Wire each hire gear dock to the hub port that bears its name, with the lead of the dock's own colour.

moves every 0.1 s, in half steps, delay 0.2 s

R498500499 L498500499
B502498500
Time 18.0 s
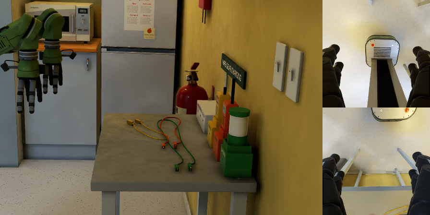C515 R395601642500600500493500600126t518426647i518574647m482574647r482426647e324566633 L399601710500600500506500400126t518574647i518426647m482426647r482574647e330566730

B506493500
L500498500 B513486500
B520479500
R506502494 B526472501
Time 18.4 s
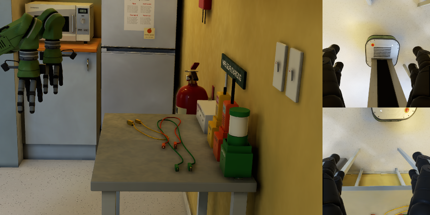C515 R397601640500600500493500600126t518426647i518574647m482574647r482426647e326566630 L401601708501600500506500400126t518574647i518426647m482426647r482574647e333566727

B531466501
B536461501
B541456500
B545452500
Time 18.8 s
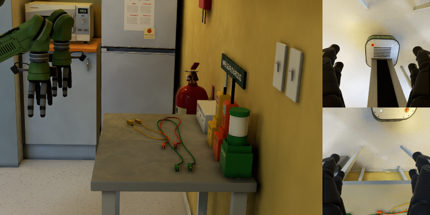C515 R411601627500600500493500600126t518426647i518574647m482574647r482426647e340566618 L415601695500600500507500400126t518574647i518426647m482426647r482574647e346566715

B547449501
B549448501
B550447501
B550447501
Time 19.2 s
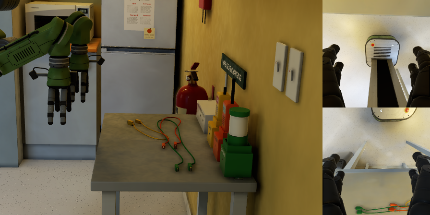C515 R428601611500600500493500600126t518426647i518574647m482574647r482426647e355566604 L432601679500600500507500400126t518574647i518426647m482426647r482574647e361566701

B548448501
B546449501
B544452500
B540456500
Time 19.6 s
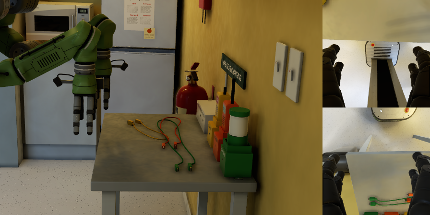C515 R453601588500600500493500600126t518426647i518574647m482574647r482426647e382566578 L457601656500600500507500400126t518574647i518426647m482426647r482574647e388566676

B536462500
B531467501
B525473501
B519480501
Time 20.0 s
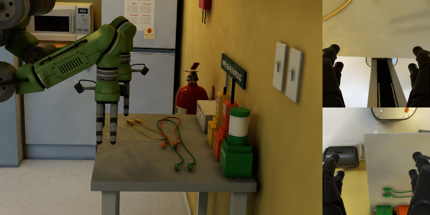C515 R468601573500600500493500600126t518426647i518574647m482574647r482426647e395566566 L472601641500600500507500400126t518574647i518426647m482426647r482574647e401566663

B513487500
B506494500
hold
hold
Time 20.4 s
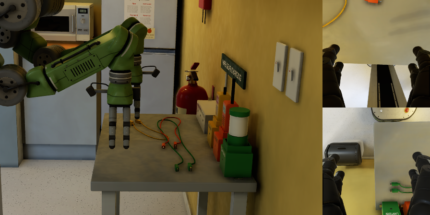C515 R476601567500600500493500600126t518426647i518574647m482574647r482426647e404566558 L480601635500600500507500400126t518574647i518426647m482426647r482574647e410566655

hold
hold
hold
hold
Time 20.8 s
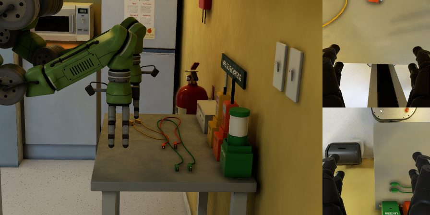C515 R475601568500600500493500600126t518426647i518574647m482574647r482426647e404566557 L479601635500600500507500400126t518574647i518426647m482426647r482574647e410566655

hold
hold
hold
R500500506500504500500t500504500i500496500m500496500r500504500 L502500507500488500500t500495500i500505500m500505500r500495500
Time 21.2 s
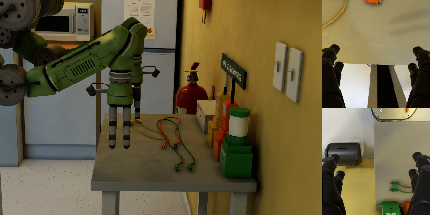C515 R476601567500600500493500600126t518426647i518574647m482574647r482426647e405566557 L480601635500600500507500400126t518574647i518426647m482426647r482574647e410566655

R503500509500506500500t500510500i500490500m500490500r500510500 L507500511500474500500t500490500i500510500m500510500r500490500
R510500516500512500500t500512500i500489500m500489500r500511500 L517500520500454500500t500488500i500512500m500512500r500488500
R516500524500518500500t500510500i500489500m500489500r500511500 L523500526500436500500t500490500i500511500m500511500r500489500
R519502531500522500500t500507500i500489500m500489500r500511500 L528500536500416500500t500493500i500511500m500511500r500489500
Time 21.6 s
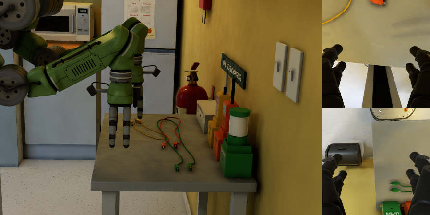C515 R477601569500600500497500600113t518436647i518564647m482564647r482436647e406566558 L481601637500600500525500403113t518564647i518436647m482436647r482564647e412566655

R520502536501526498500t500505500i500489500m500489500r500511500 L531500541500404500500t500495500i500511500m500511500r500489500
R521504538501528498500t500505500i500489500m500489500r500511500 L530500543500398500500t500495500i500511500m500511500r500489500
R521504538500528500500t500506500i500489500m500489500r500511500 L528500543501396498500t500494500i500511500m500511500r500489500
R521502538500528500500t500507500i500489500m500489500r500511500 L527498542503398499500t500493500i500511500m500511500r500489500
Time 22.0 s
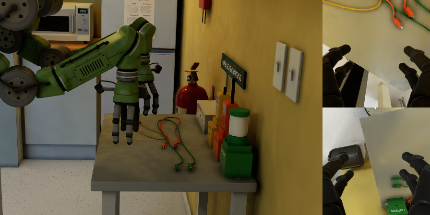C515 R481602576500600500515500599091t518444647i518551647m482551647r482449647e412567559 L488601645499600499579500438091t518556647i518449647m482449647r482551647e417566655

R520502538503528499500t500508500i500489500m500489500r500511500 L525500541502398501500t500492500i500511500m500511500r500489500
R520504538503526499500t500509500i500489500m500489500r500511500 L523500541500398500500t500491500i500512500m500512500r500488500
R522504536501526498500t500509500i500488500m500488500r500512500 L520500542501396498500t500491500i500512500m500512500r500488500
R522506536500528500500t500509500i500489500m500489500r500511500 L518500543503396499500t500491500i500512500m500512500r500488500
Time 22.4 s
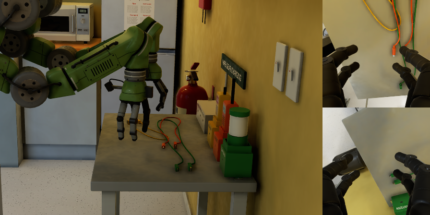C515 R485603583500600500532500595072t518452647i518540647m482540647r482460647e417568560 L493601653499600500600501498071t518548647i518460647m482460647r482540647e421566656

R522506536500528500500t500509500i500494500m500494500r500506500 L516500543502398501500t500490500i500512500m500512500r500488500
R520506538501528498500t500512499i500496499m500496499r500504499 L513500540500398500500t500488500i500506500m500506500r500494500
R520506538501528498500t500505499i500492498m500492498r500508498 L513498540501396498500t500488500i500505500m500505500r500495500
R520506536503526499500t500518495i500472490m500472490r500528490 L510500541500396500500t500491500i500502500m500502500r500499500
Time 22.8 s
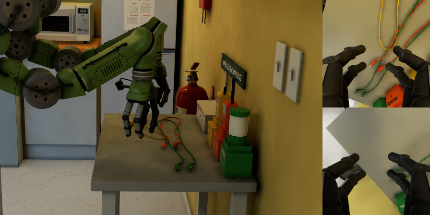C515 R491605592500600499553501585047t518466647i518529647m482529647r482471647e425570564 L497602663500600500569500573042t518534647i518475647m482475647r482525647e425567658

R522506536503526499500t500503500i500501500m500501500r500499500e528502517 L508500540500398500500t500489497i500518494m500518494r500482494
R522506536501528498500t500511498i500491497m500491497r500509497e526498519 L506500540500398500500t500497500i500501500m500501500r500499500
R520508536500528500500t500495502i500515504m500515504r500485504e526498519 L506500542502396501500t500493499i500508498m500508498r500492498
R520508536500528500500e528502519 L504498541502396501500t500501501i500492502m500492502r500507502
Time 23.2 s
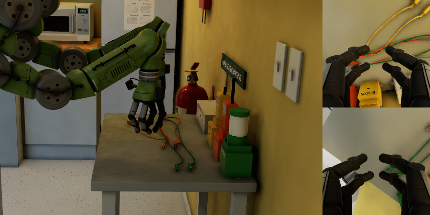C515 R495606600500600500568500573026t518476645i518518644m482518644r482482644e430570568 L499602672500600499502501600020t518521646i518486644m482486644r482515644e428567661

R522510536503528499500e529504520 L504498541500396500500e506496506
R521508538503526499500t500498501e515502511 L502498540501398498500e510500514
R520510536501526498500e512496510 L502498540500398500500e512504514
R520510536500528500500e510492509 L501500538502396501500e512504514
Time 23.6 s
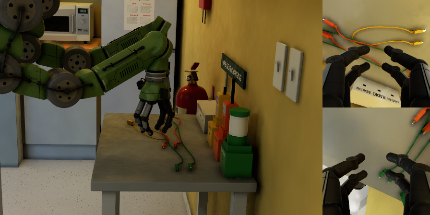C515 R500609608500600500581500558039t518472646i518527646m482527646r482473646e436570572 L500602680500600499434501575027t518522646i518479646m482479646r482521646e430567663

R522510536500528500500e513490511 L500500540502396501500e510502514
R522510536500528500500e513490511 L498500539500396500500e508502513
R522510536500528500500e513492512 L496500539500398500500e508502515
R522510536500528500500e515492513 L496500541500396500500e506502514
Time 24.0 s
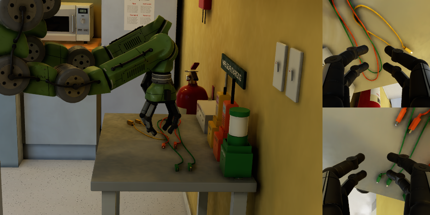C515 R505611615500600500591500541039t518472647i518527646m482527646r482473646e441567577 L501602689500600500401500511028t518522646i518478646m482478646r482521646e432567666

R522512536501528498500e515492513 L494500540502396501500e506502514
R522512536501528498500e511492512 L492498539502396501500e506502514
R522512536502528501500 L492498537503396499500
R521514534502526501500 L492498537501398498500
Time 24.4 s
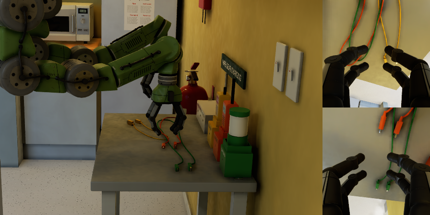C515 R509614622500600499597500524039t518472647i518527646m482527646r482473646e444565580 L500603696500600500414499449028t518522646i518478646m482478646r482521646e433567669

R519516531500524500500 L492500537500400500500
R517516526501520498500 L492498533500408500500
R512516521501516498500 L489500528500420500500
R505514512503510499500 L491498520500442500500
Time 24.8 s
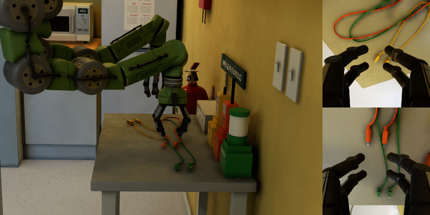C515 R513617630500600499600501506039t518472647i518527646m482527646r482473646e450564586 L499603705500600500469500405028t518522646i518478646m482478646r482521646e434568672

R501510504503506499500 L494496511502462501500
L497496503502482501500
hold
hold
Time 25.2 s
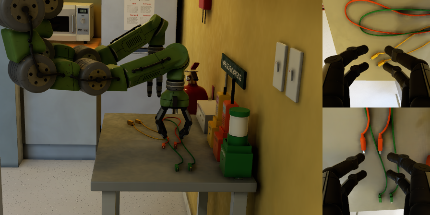C515 R515620632500600500600500499039t518472647i518527646m482527646r482473646e452565588 L497603709500600500507500400028t518522646i518478646m482478646r482521646e434568674

hold
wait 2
R497498497 L497498497
R495498494 L495496496
hold
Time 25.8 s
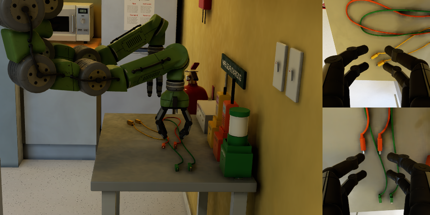C515 R515620632500600500600500499039t518472647i518527646m482527646r482473646e452566588 L497603709500600500507500400028t518522646i518478646m482478646r482521646e434568674

hold
hold
R503504503492492499500t500503500i500498501m500498501r500502501
R508512507485486500500t500505500i500496501m500496501r500504501
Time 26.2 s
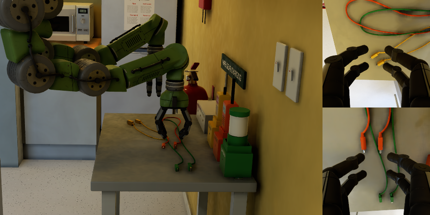C515 R515620632500600500600500499039t518472647i518527646m482527646r482473646e452566587 L497602709500600500507500400028t518522646i518478646m482478646r482521646e434568674

R512522510480480498500t500505500i500495500m500495500r500505500
R512530510477478499500t500505500i500494500m500494500r500506500
R509532505482482498500t500505500i500494500m500494500r500506500
R504530501490490499500t500505500i500495500m500495500r500505500
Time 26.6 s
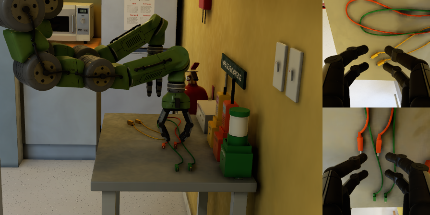C515 R517624634501599487599500512029t518478647i518523647m482523647r482477647e455562594 L497603709500600500507500400028t518522646i518478646m482478646r482521646e434568674

R501526498496496499500t500505500i500494500m500494500r500506500
R499516497t500505500i500494500m500494500r500506500
Rt500505500i500494500m500494500r500506500
Rt500505500i500494500m500494500r500506500
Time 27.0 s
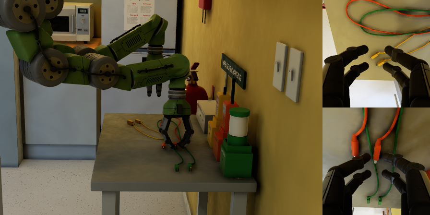C515 R518630634502598482599501517016t518485647i518516647m482516647r482484647e457563596 L497602709500600500507500400028t518522646i518478646m482478646r482521646e434568674

R498500499500498500500t500505500i500494500m500494500r500506500
Rt500505500i500494500m500494500r500506500
Rt500500499i500499499m500494499r500506499
R497498497t500500499m500494500r500506500
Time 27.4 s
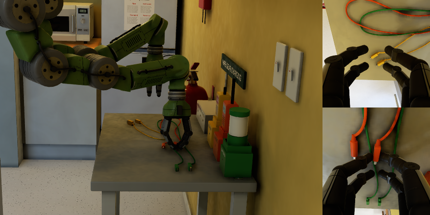C515 R518630634503598482598501518008t518489647i518512648m482510647r482490647e457563596 L497602709500600500507500400028t518522646i518478646m482478646r482521646e434568674

Rm500494500r500506500
Rm500494500r500506500
Rt500508497i500488496m500488494r500512494
Rt500521490i500470484m500470480r500530480
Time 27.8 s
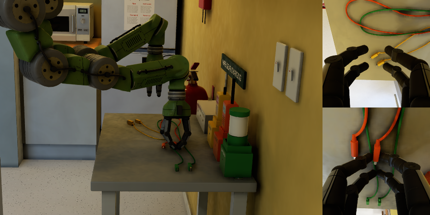C515 R518630634503598482598501518009t518488647i518512647m482506648r482494648e456563596 L497602709500600500507500400028t518522646i518478646m482478646r482521646e434568674

Rt500531481i500457469m500457464r500543464
Rt500533478i500456466m500455461r500545461
Ri500455465m500455461r500545461
hold
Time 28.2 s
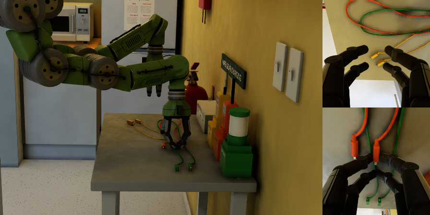C515 R518630634503598482598501518003t518491646i518510646m482504647r482496647e456563596 L497602709500600500507500400028t518522646i518478646m482478646r482521646e434568674

hold
R499492497 L506498502508510502500
R499484497 L514496509515522505500
R498474499502496501500 L528496519529542509500
